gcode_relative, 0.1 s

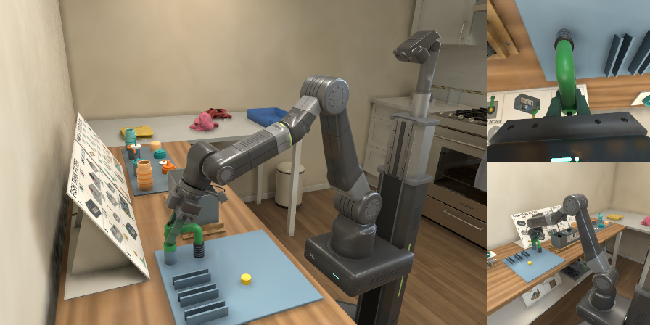R 703 -28 87, 44 -4 -90, 9 100 0, 23. Base. Camera 908 745 573, -45 -83 -34, -88 47 3

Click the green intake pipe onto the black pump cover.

G91 G1 X-1.6 Y-1.4 Z13.4 A0.0 B0.0 C0.0 S0.0
